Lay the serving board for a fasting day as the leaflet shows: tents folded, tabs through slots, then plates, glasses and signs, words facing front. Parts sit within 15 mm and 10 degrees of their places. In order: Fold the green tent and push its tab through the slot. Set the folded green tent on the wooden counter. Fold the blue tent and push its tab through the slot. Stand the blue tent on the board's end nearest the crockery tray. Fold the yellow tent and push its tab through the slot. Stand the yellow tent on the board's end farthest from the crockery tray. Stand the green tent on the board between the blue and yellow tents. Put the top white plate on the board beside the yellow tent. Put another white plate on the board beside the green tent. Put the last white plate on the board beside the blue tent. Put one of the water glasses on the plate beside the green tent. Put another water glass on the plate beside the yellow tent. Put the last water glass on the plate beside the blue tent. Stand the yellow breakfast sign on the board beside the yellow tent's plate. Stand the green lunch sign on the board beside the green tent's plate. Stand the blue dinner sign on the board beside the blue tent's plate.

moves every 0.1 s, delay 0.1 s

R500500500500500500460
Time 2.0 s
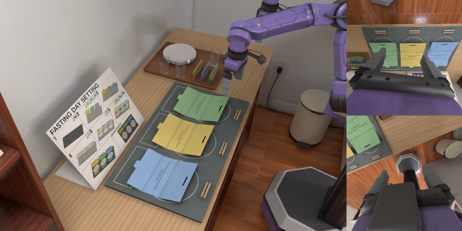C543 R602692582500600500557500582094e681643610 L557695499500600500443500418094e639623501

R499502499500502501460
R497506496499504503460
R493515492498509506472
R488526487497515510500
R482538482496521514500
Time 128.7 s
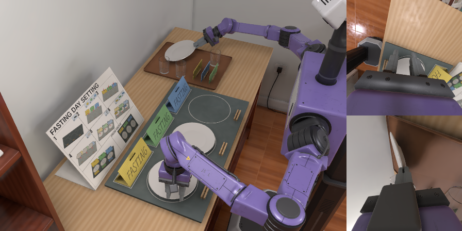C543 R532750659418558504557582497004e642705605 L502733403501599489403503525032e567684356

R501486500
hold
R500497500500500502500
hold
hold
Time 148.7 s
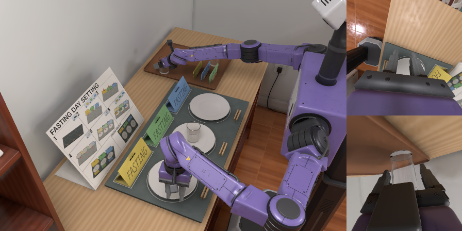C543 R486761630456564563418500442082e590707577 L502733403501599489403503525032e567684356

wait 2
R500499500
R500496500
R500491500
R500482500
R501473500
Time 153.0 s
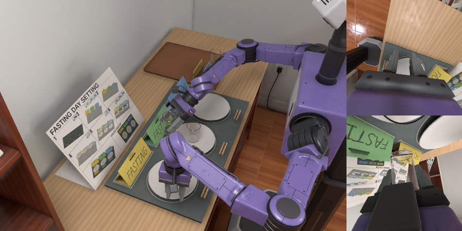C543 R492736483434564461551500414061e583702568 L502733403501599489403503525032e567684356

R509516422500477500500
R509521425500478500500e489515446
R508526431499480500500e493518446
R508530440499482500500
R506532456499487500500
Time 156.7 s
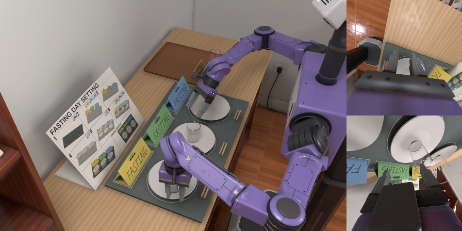C543 R523743517452580464536481409082e608700595 L502733403501599489403503525032e567684356

R521503578501521487500e543490522
R521503578501520487500e543492519
R521502578501520487500
R521502577501521487500
R521502577501521488500
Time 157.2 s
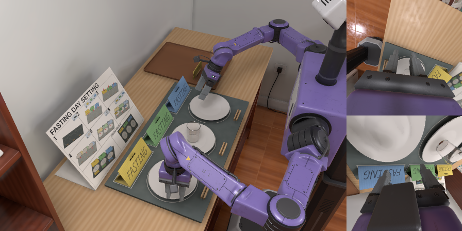C543 R532744548458588477506478403082e625696603 L502733403501599489403503525032e567684356

R521502577501521488500
R522502578501521488500
R522502578501521487500
R522502577500521487500
R522502577500521487500
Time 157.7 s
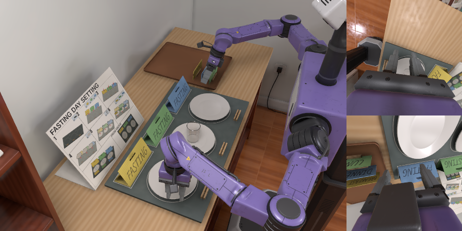C543 R540744575466593488478480405082e638692607 L502733403501599489403503525032e567684356

R522502577501521488500
R523502577501521488500
R523501576501520488500e504499500
R523501576501520488500e499499499
R522501575501520488500e494499500
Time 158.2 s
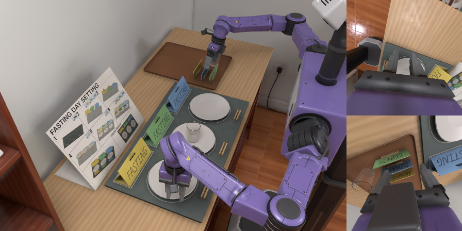C543 R550745608481598496447486417082e644690607 L502733403501599489403503525032e567684356

R522501574501521488500e489498499
R521502569501519488500
R519501562501517490500
R514501546501513492500
R510500532501509495500
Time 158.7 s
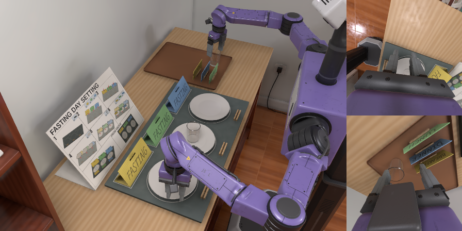C543 R558746635496600499426496433082e640689607 L502733403501599489403503525032e567684356

R505500518501505497500
hold
R501500504501501499500
hold
hold
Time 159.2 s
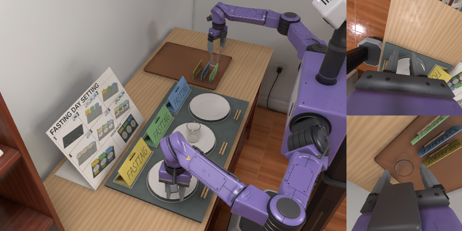C543 R560746642500600500422500438082e637689606 L502733403501599489403503525032e567684356

hold
R500505500
R500512501
R500524502
R499535503
R500540503
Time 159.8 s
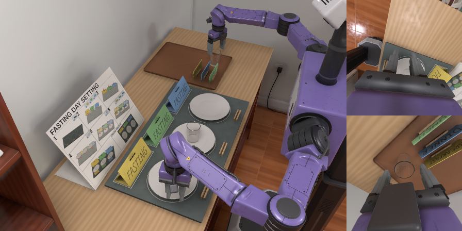C543 R560750642500600500422500438082e636690606 L502733403501599489403503525032e567684356

R500539502
R500530501
R500520500
R500511500
hold
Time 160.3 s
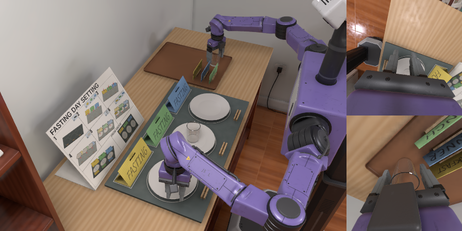C543 R560762643500600500422500438082e634694606 L502733403501599489403503525032e567684356

hold
hold
R500500500500500500469
hold
hold
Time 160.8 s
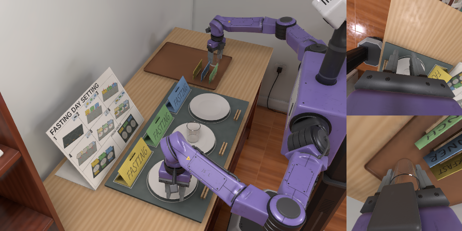C543 R560764643500600500422500438058e634694606 L502733403501599489403503525032e567684356

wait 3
R500499500
R500496500500500500490
R500491500
R500482500
R500474500
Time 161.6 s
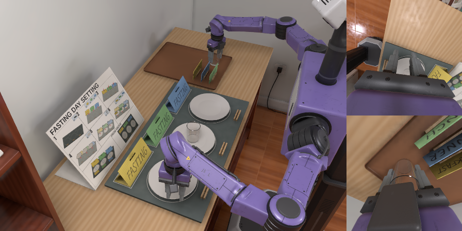C543 R560762643500600500422500438057e634694606 L502733403501599489403503525032e567684356

R500467500
R501466500
R500471500
R500479499
R500488499
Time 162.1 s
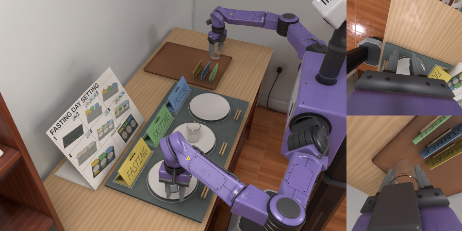C543 R560751643500600500421500438057e636690606 L502733403501599489403503525032e567684356

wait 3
R500499500
hold
R500497498
R499494493
R498489484
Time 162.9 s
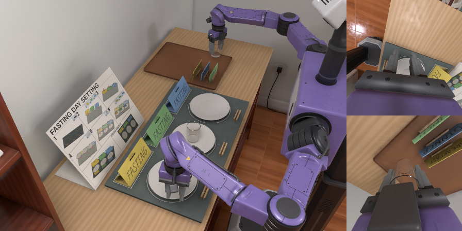C543 R560749643500600500422500438057e636689606 L502733403501599489403503525032e567684356

R496482472
R495477459e509497502
R493474447e508497501
R491476437
R491481432
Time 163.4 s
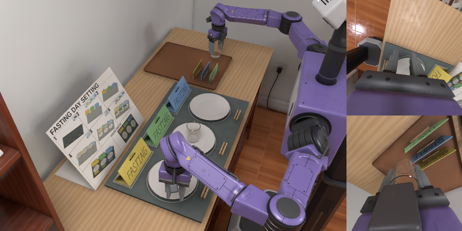C543 R558742631500600500422500438057e639688607 L502733403501599489403503525032e567684356

R490487428
R490491426
R490494425
R490497425
R490500425e478504497
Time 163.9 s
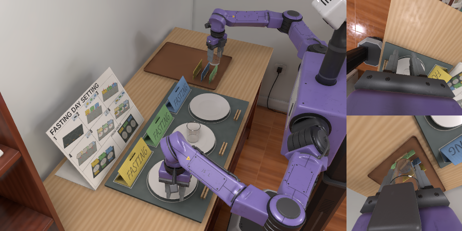C543 R554737604500600500421500438057e638687606 L502733403501599489403503525032e567684356

R490503425
R490506426
R490509427
R490514429
R490520431
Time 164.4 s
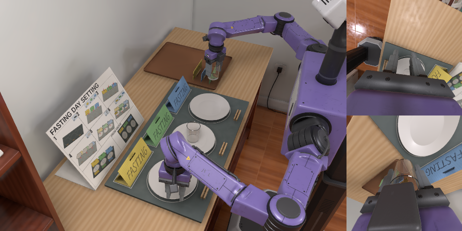C543 R549738575500600500421500438057e627688604 L502733403501599489403503525032e567684356

R491527438
R493534447
R495537460
R497538473
R498534485e493521494
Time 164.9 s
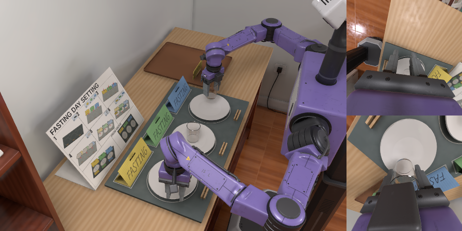C543 R546747552501600500422501438057e614693599 L502733403501599489403503525032e567684356

R499527493e497518496
R500518497e498512497
R500510500
R500505500
hold
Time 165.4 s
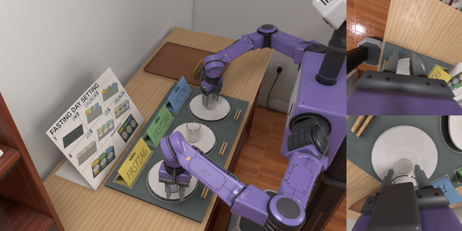C543 R545759547500600500422500438057e612699597 L502733403501599489403503525032e567684356

R501501500500500500521
hold
hold
hold
hold
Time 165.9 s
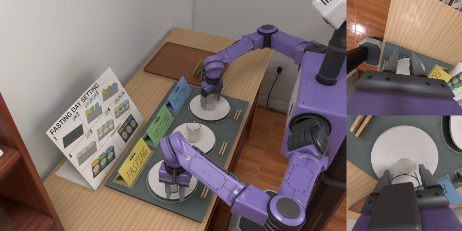C543 R545759547500600500422500438078e612699597 L502733403501599489403503525032e567684356

hold
R500495500
R500489500
R500477500
R500467501
R499460505500502500500
R499458512498505500500
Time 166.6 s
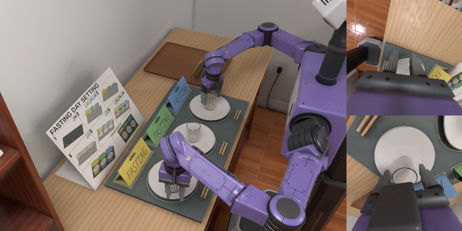C543 R545752547500600500422500438078e612697598 L502733403501599489403503525032e567684356

R498466524496510499500
R496477538493515499460
R495491552490520499460
R494500562488524499460
R493507568487527498484
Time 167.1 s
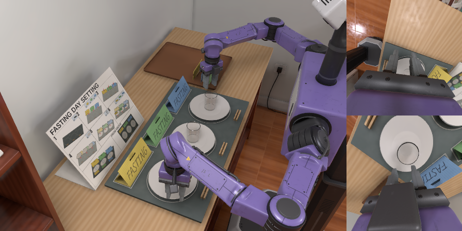C543 R544742560500600492412496453038e617692601 L502733403501599489403503525032e567684356

R493509571487528498500
R492509571487528498500
R492509572487528498500
R492509572487528498500e507509501
R492510572487528499500
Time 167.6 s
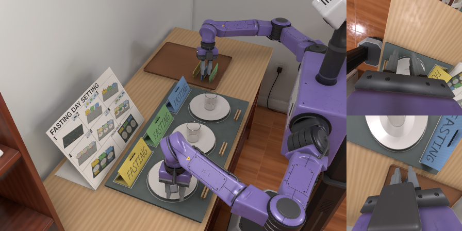C543 R541745587496596474401494490022e627694604 L502733403501599489403503525032e567684356

R492509572488528499500
R492509571488528499500
R492508566489526498500
R492507558490523499500
R494505544493517499500
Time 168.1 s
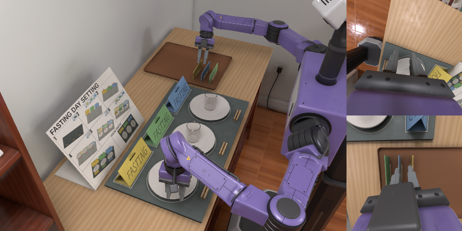C543 R538748615486591460404497528022e624697603 L502733403500599489403503525032e567684356

R496504529495512500500
R497502516
R498501508499503500500
hold
hold
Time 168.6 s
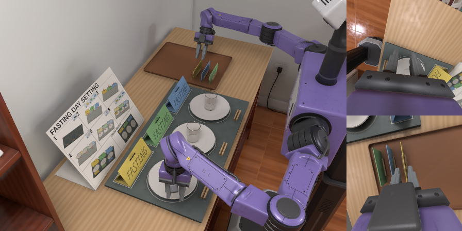C543 R537750625480588457409500541022e616697600 L502733403501599489403503525032e567684356

hold
hold
R500503499
R499507497
R497514494
R496520491
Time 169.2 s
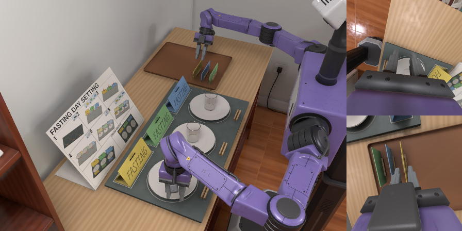C543 R537751625481588457409500541022e615697600 L502733403501599489403503525032e567684356

R495524488
R495526487500501500500
R495521490
R497515493
R498509496
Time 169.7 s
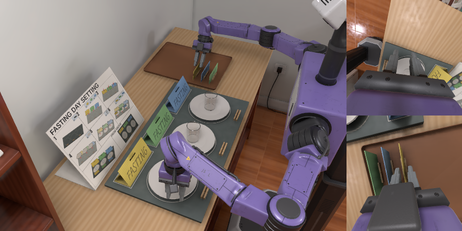C543 R535760621480588457409500542022e616701599 L502733403501599489403503525032e567684356

hold
hold
hold
R500500500500500500478
hold
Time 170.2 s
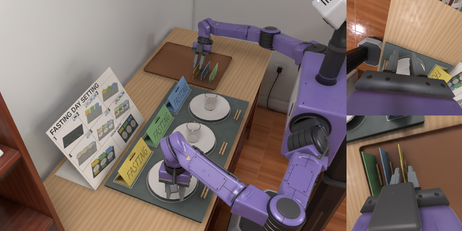C543 R535762620480588457409500542022e615702599 L502733403501599489403503525032e567684356

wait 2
R500499500
R500495500
R500489500
R500475500
R500463499
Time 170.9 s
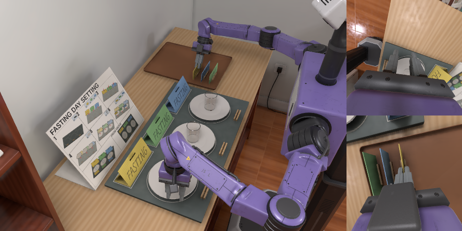C543 R535761620480588458409500542005e616702599 L502733403501599489403503525032e567684356

R501460499
R501466500
R500478500
R500489500
hold
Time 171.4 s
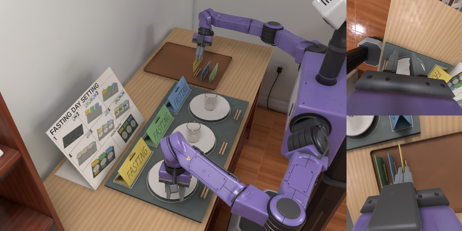C543 R535748620480588458409500542005e617697601 L502733403501599489403503525032e567684356

hold
hold
R500496495
R500492489
R500482478
R501473466
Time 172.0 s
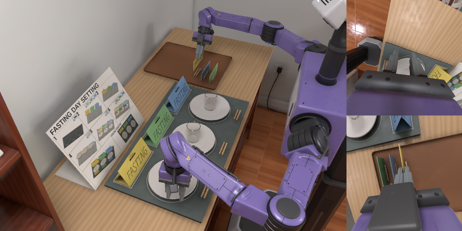C543 R534746619480588458409500542005e618696601 L502733403501599489403503525032e567684356

R501464454
R500458446e518496506
R500458440
R500461437
R500469433
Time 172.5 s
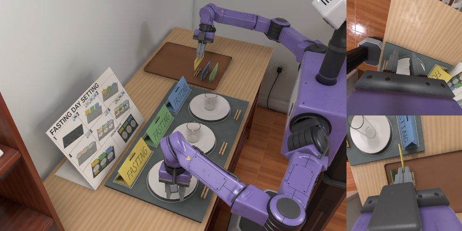C543 R534733602480589458409499542005e626694604 L502733403501599489403503525032e567684356

R501477430499499500500
R501485426
R500491424
R500494423
R500496423
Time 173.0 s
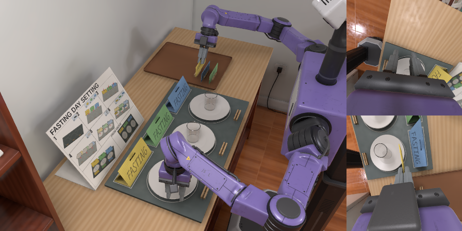C543 R534723575480588458409500541005e626694604 L502733403501599489403503525032e567684356

R500496423e478508491
R500497423e473509488
R500497423e469509485
R500497423e466508482
R501498423
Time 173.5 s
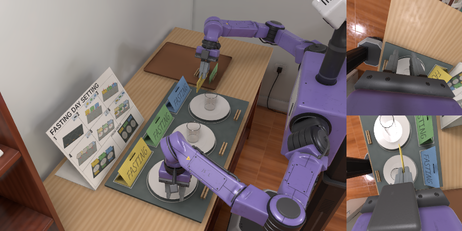C543 R533722544481588458409500541005e617697600 L502733403501599489403503525032e567684356

R501499423
R500500423
R500501423
R500502423
R500503423
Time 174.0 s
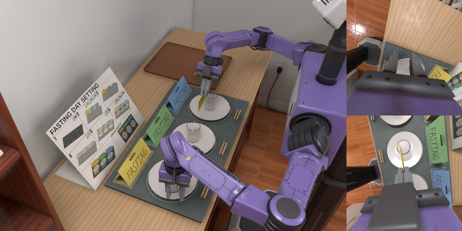C543 R532722513481588457409500541005e602698591 L502733403501599489403503525032e567684356

R500503423
R500503423
R500503423500499501500
R500504424
R500508425
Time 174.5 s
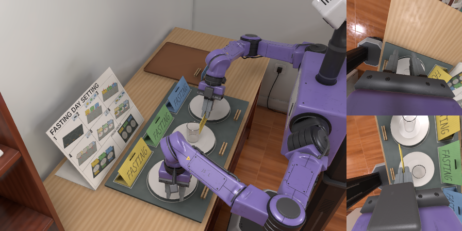C543 R532723486481588457409500541005e586698574 L502733403501599489403503525032e567684356

R500513427
R500522431
R500531434
R500539438
R500544441
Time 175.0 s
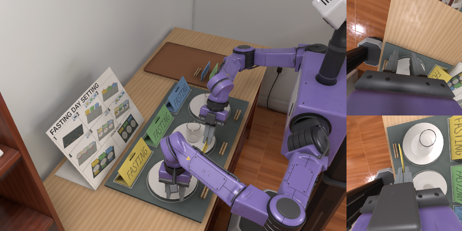C543 R531729454482589458408500540005e577700551 L502733403501599489403503525032e567684356

R500546447
R500546454
R499543467
R499540479
R499534490
